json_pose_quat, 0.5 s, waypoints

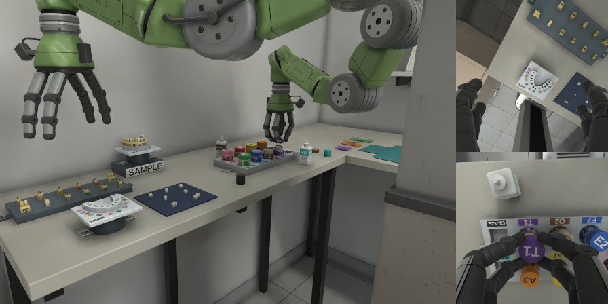R 426 -307 80, 0 1 -100, 0 100 1, 14, tips 19 -15 145, 18 15 145, -18 14 145, -18 -15 146. L 402 351 208, 0 0 -100, 52 -85 0, 126, tips 18 74 147, 18 -74 147, -18 -74 147, -18 74 147. Base. Camera -185 546 304, 68 -68 -26, -71 -71 1
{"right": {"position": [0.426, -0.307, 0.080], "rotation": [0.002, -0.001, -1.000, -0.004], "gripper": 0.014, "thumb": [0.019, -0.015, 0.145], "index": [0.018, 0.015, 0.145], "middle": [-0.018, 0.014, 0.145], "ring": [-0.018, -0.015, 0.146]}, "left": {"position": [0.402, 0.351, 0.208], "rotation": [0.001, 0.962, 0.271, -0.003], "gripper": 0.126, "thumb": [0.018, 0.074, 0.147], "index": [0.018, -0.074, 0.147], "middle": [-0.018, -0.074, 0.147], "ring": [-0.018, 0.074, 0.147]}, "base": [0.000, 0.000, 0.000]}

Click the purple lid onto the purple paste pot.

{"right": {"position": [0.428, -0.311, 0.076], "rotation": [0.001, -0.001, -1.000, -0.001], "gripper": 0.000, "thumb": [0.018, -0.010, 0.143], "index": [0.018, 0.006, 0.142], "middle": [-0.018, 0.005, 0.141], "ring": [-0.018, -0.005, 0.142]}}
